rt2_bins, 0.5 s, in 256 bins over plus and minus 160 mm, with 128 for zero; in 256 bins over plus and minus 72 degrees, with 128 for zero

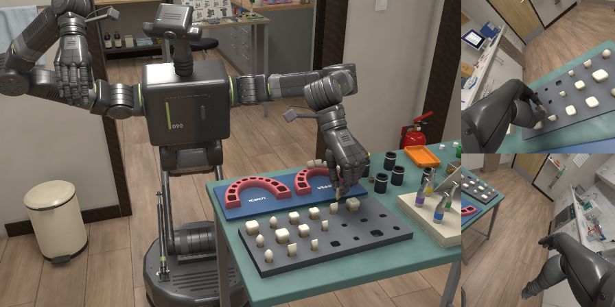R 379 -256 287, 0 0 -100, 100 0 0, 96, tips 15 -12 123, 21 106 124, 4 106 125, -13 107 122, -28 104 102. L 653 314 96, 1 0 -100, -96 -28 -1, 0, tips 15 -37 124, 16 -59 125, 7 -43 67, -10 -40 60, -21 -40 54. Base. Camera 1396 -35 617, -87 12 -47, 15 99 -4

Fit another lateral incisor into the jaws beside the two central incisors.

0 128 128 128 128 128 128 0 128 128 128 128 128 128 128 128 128 128 128 128 128 128 128 26 119 133 128 128 155 255 128 128 128 128 128 128 128 127 126 128 127 126 128 127 126 128 128 128
